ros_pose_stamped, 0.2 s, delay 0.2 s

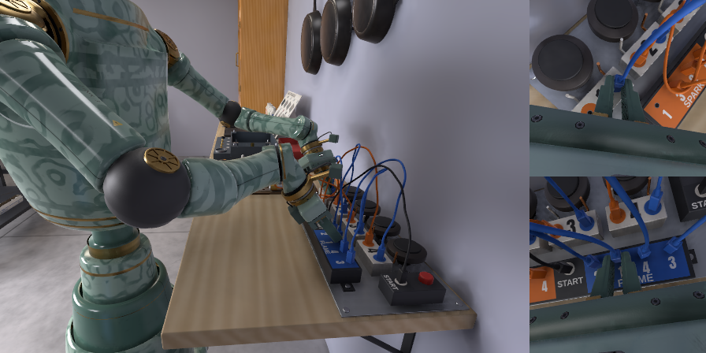R 561 -54 878, 61 13 -78, 21 -98 0, 12. L 579 210 875, 44 -45 -78, -73 -68 -2, 12. Base. Camera 463 -630 1214, -10 93 -34, 99 11 3
right_pose: {position: {x: 0.5615, y: -0.0543, z: 0.8783}, orientation: {x: -0.938, y: -0.099, z: -0.331, w: 0.037}}
right_gripper: {position: 0.0118}
left_pose: {position: {x: 0.5791, y: 0.2099, z: 0.8750}, orientation: {x: 0.863, y: -0.380, z: 0.310, w: 0.125}}
left_gripper: {position: 0.0118}
base: {forward: 0.0000, left: 0.0000, turn_left: 0.000}

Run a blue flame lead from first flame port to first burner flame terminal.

right_pose: {position: {x: 0.5617, y: -0.0543, z: 0.8606}, orientation: {x: -0.941, y: -0.100, z: -0.322, w: 0.036}}
right_gripper: {position: 0.0000}
left_pose: {position: {x: 0.5786, y: 0.2091, z: 0.8613}, orientation: {x: 0.864, y: -0.380, z: 0.304, w: 0.127}}
left_gripper: {position: 0.0000}
